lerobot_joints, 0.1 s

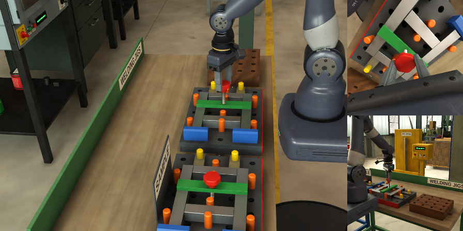R joints 6 16 116 -1 49 -155, 356 -33 150, -1 -1 -100, 51 86 -1, 40. Torso joints 526. Base. Camera 263 1218 842, 18 -82 -54, -98 -17 -6
{"j1.pos": 6.0, "j2.pos": 15.5, "j3.pos": 116.2, "j4.pos": -0.7, "j5.pos": 48.6, "j6.pos": -154.9, "grip.pos": 37, "t1.pos": 525.7, "forward.pos": 0.0, "left.pos": 0.0, "turn_left.pos": 0.0}

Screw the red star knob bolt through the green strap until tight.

{"j1.pos": 6.1, "j2.pos": 16.7, "j3.pos": 116.8, "j4.pos": -0.7, "j5.pos": 46.9, "j6.pos": -154.9, "grip.pos": 28, "t1.pos": 525.7, "forward.pos": 0.0, "left.pos": 0.1, "turn_left.pos": 0.0}
